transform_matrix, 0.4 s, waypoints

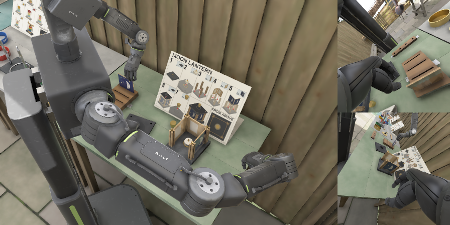R 504 -361 1055, 0 0 -100, -3 100 0, 18, tips 12 17 105, 13 61 105, 5 36 62, -8 33 55, -18 33 50. L 324 361 957, 1 -1 -100, 79 62 0, 15, tips 13 -25 105, 17 -53 105, 4 -53 105, -11 -54 102, -24 -55 92. Base. Camera 18 -743 2020, 27 59 -76, 91 -41 1
right matrix: -1.000 -0.031 0.001 0.504 -0.031 1.000 0.004 -0.361 -0.001 0.004 -1.000 1.055; gripper: 0.018; thumb: 0.012 0.017 0.105; index: 0.013 0.061 0.105; middle: 0.005 0.036 0.062; ring: -0.008 0.033 0.055; little: -0.018 0.033 0.050
left matrix: -0.615 0.788 0.011 0.324 0.788 0.615 -0.008 0.361 -0.013 0.004 -1.000 0.957; gripper: 0.015; thumb: 0.013 -0.025 0.105; index: 0.017 -0.053 0.105; middle: 0.004 -0.053 0.105; ring: -0.011 -0.054 0.102; little: -0.024 -0.055 0.092
base: 0.000 0.000 0.000

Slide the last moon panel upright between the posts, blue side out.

right matrix: -1.000 -0.027 -0.002 0.504 -0.027 1.000 -0.002 -0.362 0.002 -0.002 -1.000 1.054; thumb: 0.013 0.017 0.105
left matrix: -0.488 0.873 0.007 0.306 0.873 0.488 0.000 0.411 -0.003 0.006 -1.000 0.931; thumb: 0.013 -0.026 0.104
base: 0.000 0.000 -0.001
